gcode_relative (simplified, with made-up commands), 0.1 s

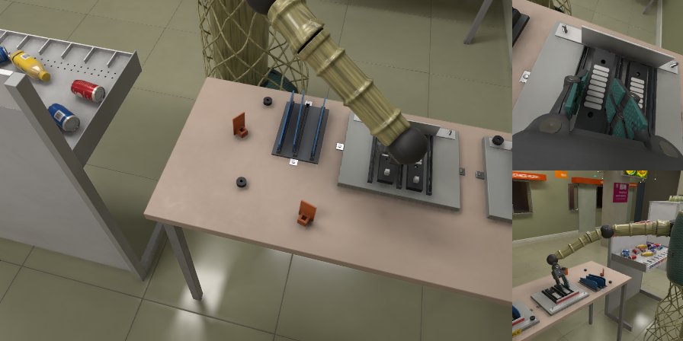R 899 -128 61, -42 46 -78, 74 67 0, 41. Base. Camera 1289 -841 990, -47 31 -83, 54 84 1

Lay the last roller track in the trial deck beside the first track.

G91 G1 X-0.1 Y0.2 Z-3.0 A0.0 B0.0 C0.0 S31.3
